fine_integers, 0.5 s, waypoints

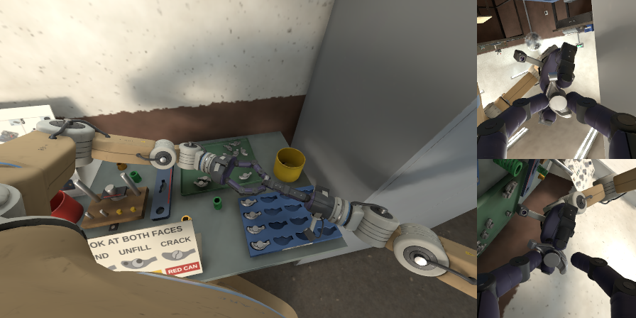R 359 66 976, 3 100 -1, -52 3 85, 30, tips 0 -24 146, 0 23 147. L 360 86 973, 0 -100 0, 99 0 15, 15, tips 0 17 146, 0 -15 146. Base. Head 25 47. Camera 96 34 1347, 62 28 -73, 42 -91 0
35895,6571,97635,-5058,19201,18815,2983,0,-2373,14618,0,2270,14699,36000,8630,97308,12766,10916,-10972,1519,0,1656,14580,0,-1523,14602,0,0,0,4309,8195

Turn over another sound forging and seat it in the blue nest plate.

35905,7007,97600,-5043,19214,18803,558,0,-1386,14462,0,936,14439,35993,8666,97338,12854,10932,-10990,154,0,494,14186,0,-82,13958,6,-9,-3,4282,8193
